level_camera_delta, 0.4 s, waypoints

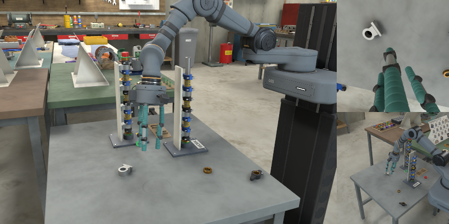R -64 422 851, -5 96 -27, 25 27 93, 53. Base. Camera 529, 0 34 94, 100 -1 0

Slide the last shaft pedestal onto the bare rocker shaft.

R416539488494546506500 B500500500
